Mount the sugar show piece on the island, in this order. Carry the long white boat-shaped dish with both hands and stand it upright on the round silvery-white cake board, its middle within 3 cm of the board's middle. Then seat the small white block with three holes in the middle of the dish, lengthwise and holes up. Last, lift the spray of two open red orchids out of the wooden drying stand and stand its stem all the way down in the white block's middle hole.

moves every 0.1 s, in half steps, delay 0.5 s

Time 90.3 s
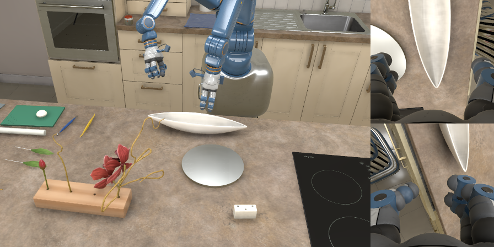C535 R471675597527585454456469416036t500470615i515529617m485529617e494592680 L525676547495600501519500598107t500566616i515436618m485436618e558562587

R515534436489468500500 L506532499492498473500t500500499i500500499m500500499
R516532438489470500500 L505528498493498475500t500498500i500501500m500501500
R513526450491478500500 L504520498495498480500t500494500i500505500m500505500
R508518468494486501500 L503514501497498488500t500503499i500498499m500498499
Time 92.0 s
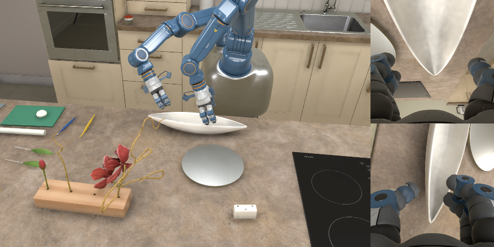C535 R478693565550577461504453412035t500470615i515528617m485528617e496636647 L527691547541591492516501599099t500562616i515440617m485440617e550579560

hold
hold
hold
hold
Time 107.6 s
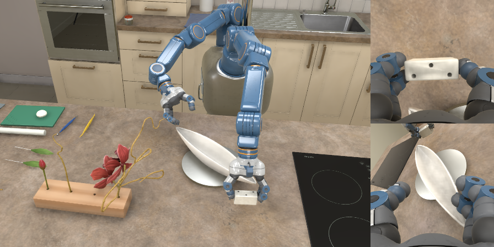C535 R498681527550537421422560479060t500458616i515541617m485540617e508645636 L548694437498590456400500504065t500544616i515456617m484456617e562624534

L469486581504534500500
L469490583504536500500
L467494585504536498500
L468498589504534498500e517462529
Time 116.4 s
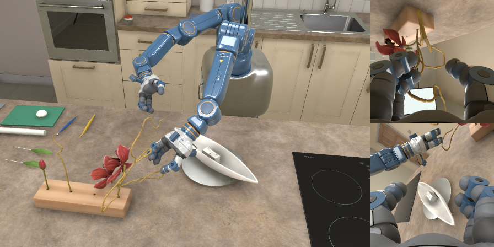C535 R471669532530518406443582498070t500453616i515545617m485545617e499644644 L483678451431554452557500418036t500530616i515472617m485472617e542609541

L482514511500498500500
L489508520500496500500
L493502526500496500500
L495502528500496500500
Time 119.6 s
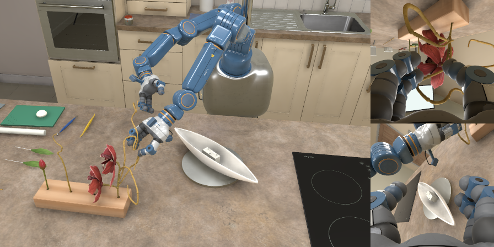C535 R471669532530518406443582498070t500453616i515545617m485545617e499644644 L464677469431552449561504421027t500525615i515476617m485476617e539601545

L492504492500496500500t500497501i500504501m500503501
L483510485500492500500t500497501m500503501
L475516479502490500500t500499500i500501500m500501500
L475520473502490498500t500497498i500504498m500504498
L479522471502494500500t500499499i500502499m500501499
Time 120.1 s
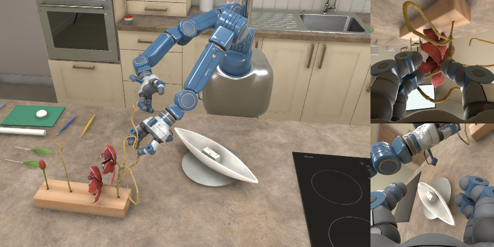C535 R471669532530518406443582498070t500453616i515545617m485545617e499644644 L463676469430551450560505420024t500524615i515478617m485478617e541602544

L481524471504498500500t500497499i500503499m500503499
L487524475504498500500t500495499i500504499m500504499e541576464
L497512472502496500500t500494498i500505498m500505498e545572470
L499506476502496500500e531564479
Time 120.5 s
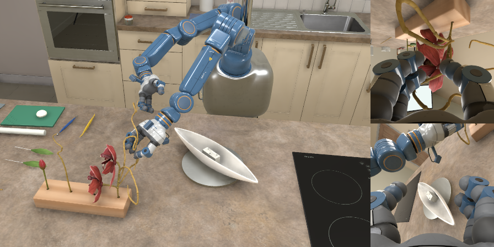C535 R471669532530518406443582498070t500453616i515545617m485545617e499644644 L460679466433552447564505423019t500522616i515480618m485480618e537606544

L497506478t500503502i500497501m500498501e515556487
L495512478502498502500m500496502
L495514478502496500500
L497512482502496500500
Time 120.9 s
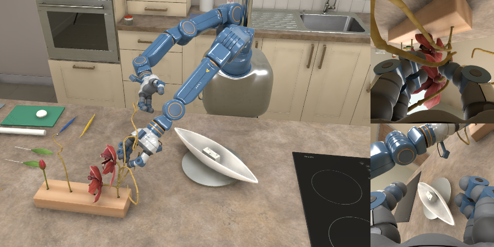C535 R471669532530518406443582498070t500453616i515545617m485545617e499644644 L455684461435554446566507426014t500519615i515483617m485483616e540619538

L496506490
L500502496500500500500
hold
hold
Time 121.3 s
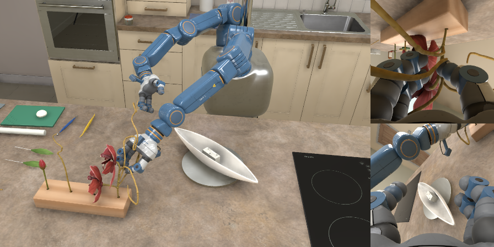C535 R471669532530518406443582498070t500453616i515545617m485545617e499644644 L455686455436554446568508427011t500518615i515484616m485484616e544632534

hold
hold
L498500496498498500500
L498500490496498498500t500497500i500502500m500502500
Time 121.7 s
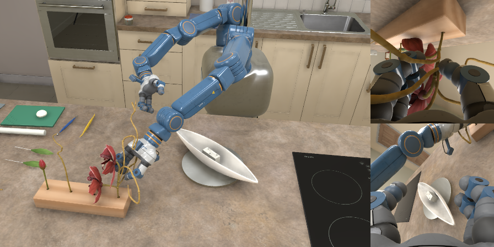C535 R471669532530518406443582498070t500453616i515545617m485545617e499644644 L455688453437555445569508428016t500520616i515482617m485482617e542637535

L497500486496496498500t500495500i500504500m500505500
L497502486496496498500t500495500
L496502492496498498500t500495500i500505500m500505500
L496500496496498498500t500495500i500506503m500506503
L494498498496500498500t500495500i500506503m500506503
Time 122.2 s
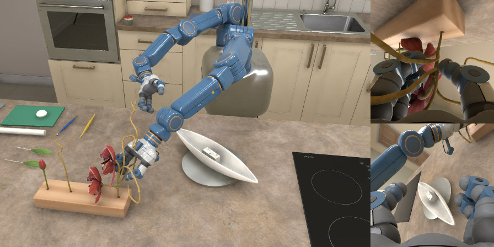C535 R471669532530518406443582498070t500453616i515545617m485545617e499644644 L454688452438555444570507429016t500520616i515482617m485482617e541637535

L494498500494500498500t500494500i500507501m500507501
L496500502t500496500i500508498m500508498
L494498502498500500500t500497498i500504498m500504498
Lt500494495i501505497m500505497
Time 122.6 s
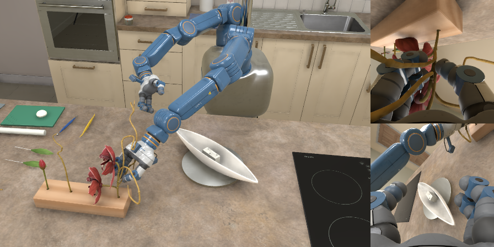C535 R471669532530518406443582498070t500453616i515545617m485545617e499644644 L453689450440554441571504430007t500515616i515485617m485486618e538639535

Lt500491493i501506496m500506496
L498500502i501504497
Lm499506497
Lt500494496i500501499m499505498
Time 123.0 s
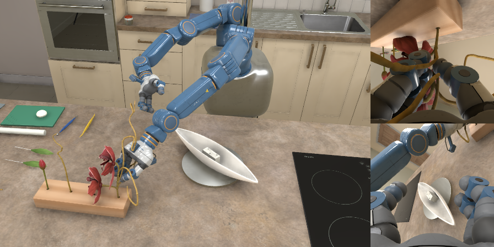C535 R471669532530518406443582498070t500453616i515545617m485545617e499644644 L453688449440553439572501430000t500512618i515490621m485490620e536637536

Li500500499m498504498
Li500500499
L502494500i500500499
L502488500
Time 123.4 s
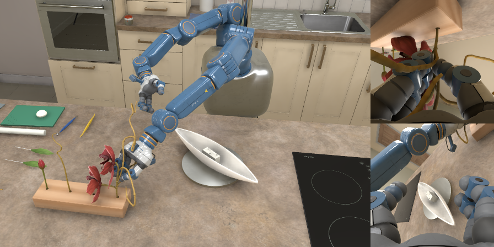C535 R471669532530518406443582498070t500453616i515545617m485545617e499644644 L452689450440553439572501430000t500511616i515492620m486491620e536638536

L502480500498500500500
L502476502
L500476502
L500480500i501501498
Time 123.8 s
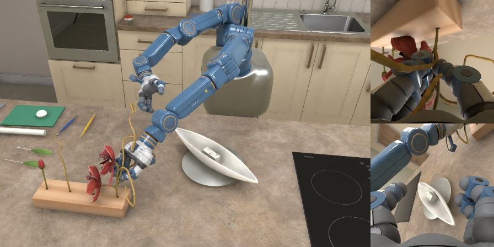C535 R471669532530518406443582498070t500453616i515545617m485545617e499644644 L452689450440553439572501430000t500512616i515492620m485490620e536638536

L500486500t500493496i501502498m498505497
Lt500492495i501503498m498506497
L502496500
hold
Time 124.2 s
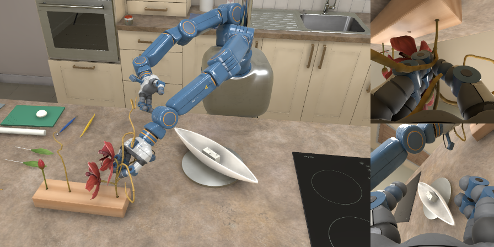C535 R471669532530518406443582498070t500453616i515545617m485545617e499644644 L452684450440552439572501430000t500511615i515492620m485490620e536635536

Li501502498
hold
L500498500t500493496i500505496m499507496
L500490500
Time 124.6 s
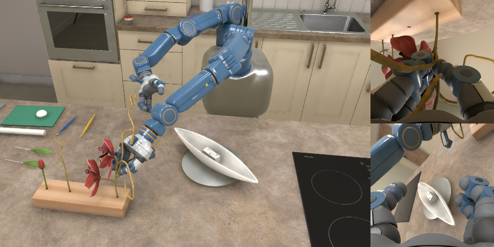C535 R471669532530518406443582498070t500453616i515545617m485545617e499644644 L452682450440552439572501430000t500511615i515492620m485490620e536633536

L500480500
L502466500
L504458502
L510454508500496500500
L518456511500492500500
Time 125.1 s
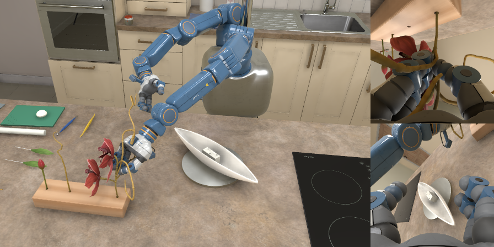C535 R471669532530518406443582498070t500453616i515545617m485545617e499644644 L452682450440552439572501430000t500511615i515492619m486491620e537633536

L529470517500488500500e509428516
L537490521500486500500e507432518
L541500522502486500500t500496497i500502498m499504498e513444515
L545500522502484500500i500502498e526458509
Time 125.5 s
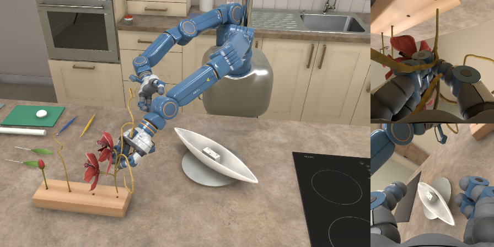C535 R471669532530518406443582498070t500453616i515545617m485545617e499644644 L452675450441552439572501431000t500511615i515493619m486491619e538629536

L559500530502478500500t500495497i500503498m499505498
L570496539500472500500i500502498
L572496545500470500500t500494497i500503497
L570498547500470500500t500493496i500504497m499506496
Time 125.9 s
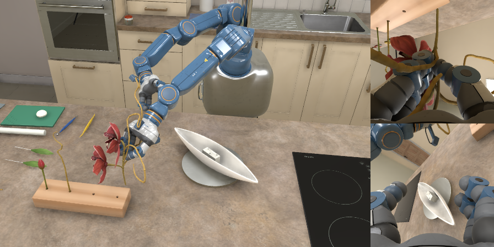C535 R471669532530518406443582497070t500453616i515545617m485545617e499644644 L459670454446552434578500437000t500511615i515493619m486491619e539614539

L570498547500470500500i500504497m499507496
L568498549500470500500i500504497
L566500553502470500500i500504497m499506497
L564500555502470500500i500504497
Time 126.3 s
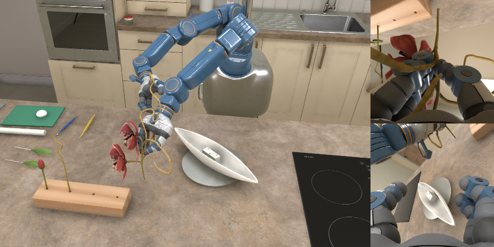C535 R471669532530518406443582497070t500453616i515545617m485545617e499644644 L472669461459553426588500452000t500511615i515493619m486491620e548605541

L564500557500468500500
L562500558500468500500
L562500560502470498500
L562500560502470498500e505478518
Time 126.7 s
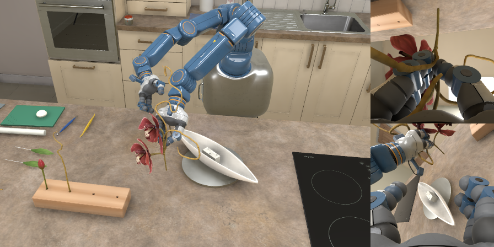C535 R471669532530518406443582497070t500453616i515545617m485545617e499644644 L487669472476553418596500472000t500511615i515493619m486491620e555596545

L562500560500468500500
L560502558500468500500
L554504554502472500500
L548508546502476500500
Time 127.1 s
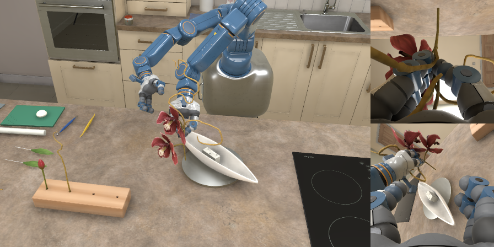C535 R471669532530518406443582497070t500453616i515545617m485545617e499644644 L501669484495553415600500494000t500511615i515493619m486491620e556588551

L531516529502484500500
L515526513502492500500
L504526504t500495498i500501499m499504498
L500520500i500501499
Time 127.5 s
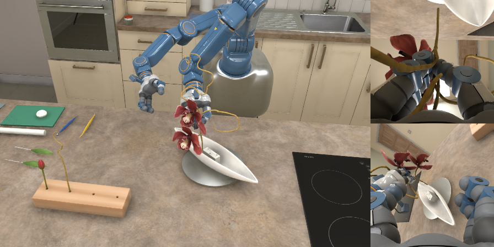C535 R471669532530518406443582498070t500453616i515545617m485545617e499644644 L514669497514553416599500516000t500511615i515493619m486491620e556583555

L500510500i500501498
Lt500495497i500502498
hold
hold
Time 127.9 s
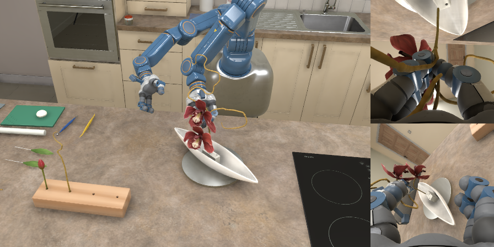C535 R471669532530518406443582498070t500453616i515545617m485545617e499644644 L520673503522553418597500526000t500511615i515493619m486491620e556583555

L502502500496500500500
L502504502492500502500
L502504502490500502500
L502504500492500502500
L502502502496500502500
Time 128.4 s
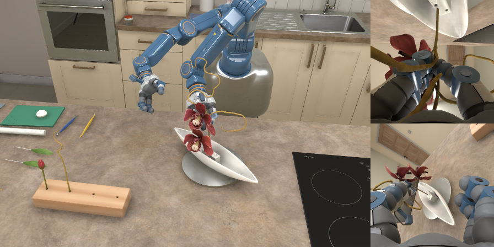C535 R471669532530518406443582498070t500453616i515545617m485545617e499644644 L519675502522554418597500526000t500511616i515493619m486490620e555586553

L500500502
hold
hold
L502504500
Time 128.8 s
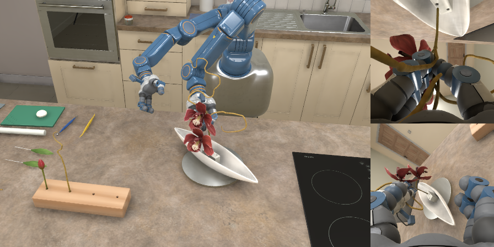C535 R471669532530518406443582498070t500453616i515545617m485545617e499644644 L520676503521549416597502526000t500511616i515493619m486490620e555587552

L502508500
L502508500
L500508500498500500500
L500508500
L500508500
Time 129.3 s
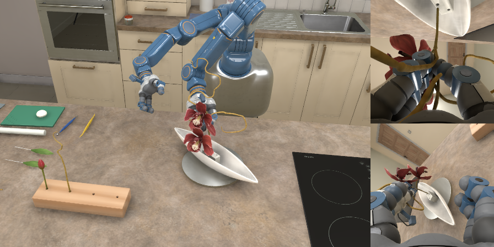C535 R471669532530518406443582498070t500453616i515545617m485545617e499644644 L520677503521549415597503526000t500511616i515493619m486490620e555588551

hold
hold
hold
hold
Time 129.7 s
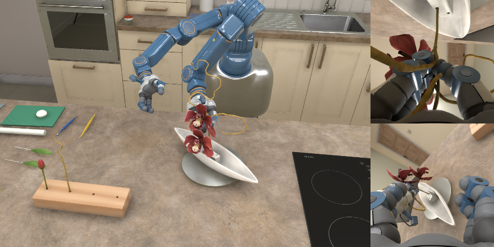C535 R471669532530518406443582498070t500453616i515545617m485545617e499644644 L520678503521548415597504526000t500511615i515493619m486490620e554590550

L502508500e504510492
L502516500e504518488
L500518500e499520486
L500518502
L500516502
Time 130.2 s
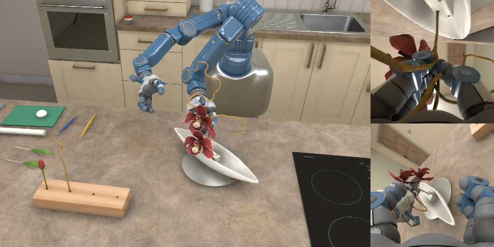C535 R471669532530518406443582498070t500453616i515545617m485545617e499644644 L520680503521548415597504526000t500511615i515493619m486490620e554591549

L500514500
L500510500
L502508500
L502504500
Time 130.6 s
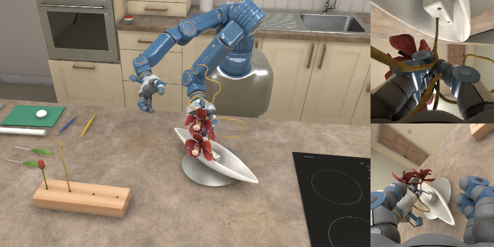C535 R471669532530518406443582498070t500453616i515545617m485545617e499644644 L520683503521548415597504526000t500511615i515493619m486490620e554594547

hold
Lt500494497i500503498m499506497
Lt500494496i500504497m499507497
Li500502498
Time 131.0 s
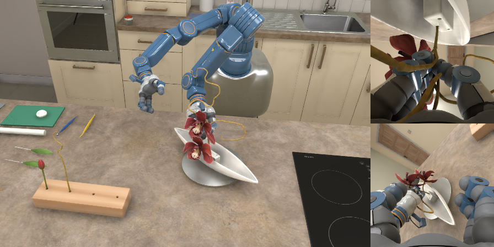C535 R471669532530518406443582498070t500453616i515545617m485545617e499644644 L520686503521548415597504526000t500511615i515493619m486490620e554597545

L502502500502500502500t500497497i500499499m499503497
L502502500504500502500t500503500i500494499m499496499
L504502500506500504500t500507501i500490499m499496497
L504502502506502504500t500508501i500490498m499491499
L504502504508502506500t500509501i500488498m499490500
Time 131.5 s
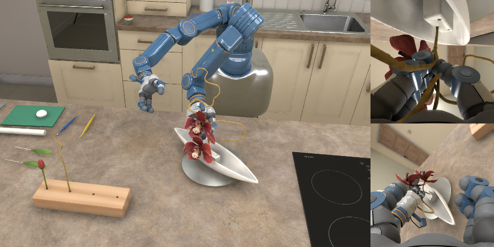C535 R471669532530518406443582498070t500453616i515545617m485545617e499644644 L520686503521548415597504526000t500511615i515493619m486490620e554597545

L504500502508502506500t500505501i500493500m499491500
L504498502506502506500t500502500i500497500m500494499
L502498504506502504500m500498499
L498496506504502504500t500499500m500501500
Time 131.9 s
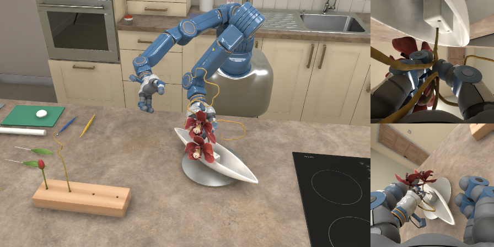C535 R471669532530518406443582498070t500453616i515545617m485545617e499644644 L520686503520550416597504526000t500512615i515491619m486489619e554596545

L492494508500504506500
L487490513498506504500
L483488517496508502500
L481484519496508500500m500501500
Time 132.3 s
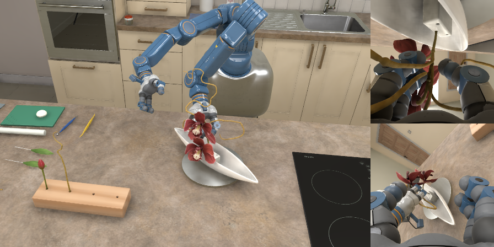C535 R471669532530518406443582498070t500453616i515545617m485545617e499644644 L521686503517555418597507524016t500520616i515482617m485481618e557593547

L481478521494508496500
L479474527494508494500
L477474531494508494500
L475472537494508496500
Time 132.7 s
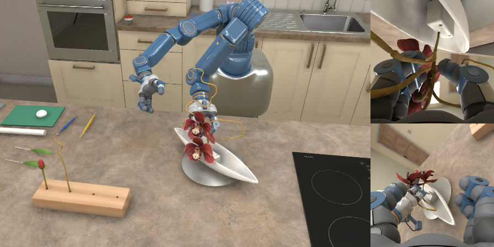C535 R471669532530518406443582498070t500453616i515545617m485545617e499644644 L519685505513557419597510522015t500519616i515482617m485481618e557591548

L474468541496506496500e487486515
L474464545e487484517
L474464549498502498500t500503500i500498500m500498500
L474464551t500508500i500492500m500492500
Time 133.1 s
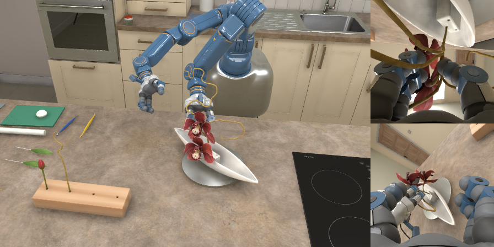C535 R471669532530518406443582498070t500453616i515545617m485545617e499644644 L515681510508553416599508515014t500519616i515482617m485482618e555589550

L474468549498502498500t500514500i500487500m500487500
L480472539t500515500i500484500m500487500
L487480527500500500500t500512500i500487500m500487500
L492490512t500508500
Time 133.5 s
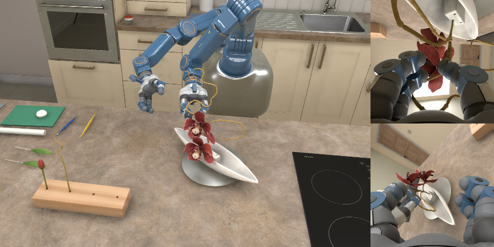C535 R471669532530518406443582498070t500453616i515545617m485545617e499644644 L509674519506550414599506511014t500519616i515482617m485482618e552585554

hold
L500500500
hold
Lm500499500
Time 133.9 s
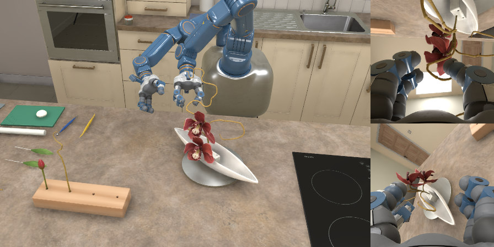C535 R471669532530518406443582498070t500453616i515545617m485545617e499644644 L504667529505549413599505509033t500529616i515473617m485474617e548582558

hold
hold
hold
hold
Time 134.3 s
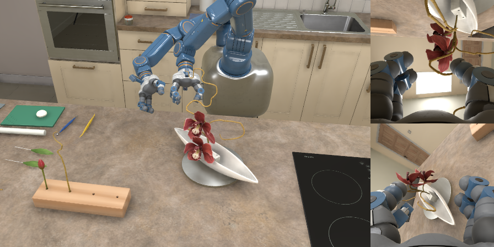C535 R471669532530518406443582498070t500453616i515545617m485545617e499644644 L503666531505549413599505509049t500537616i515465617m485465617e547581559

hold
hold
hold
hold
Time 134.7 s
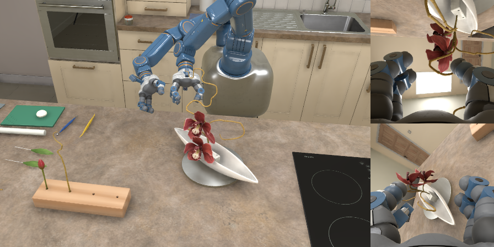C535 R471669532530518406443582498070t500453616i515545617m485545617e499644644 L503666531505549413599505509050t500537616i515465617m485465617e547581559

hold
hold
hold
hold
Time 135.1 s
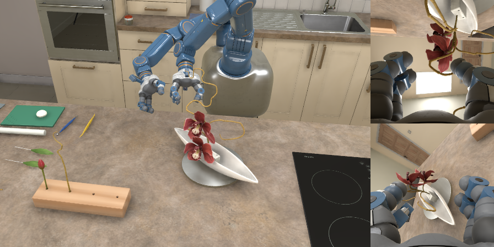C535 R471669532530518406443582498070t500453616i515545617m485545617e499644644 L503666531505549413599505509050t500537616i515465617m485465617e547581559

done
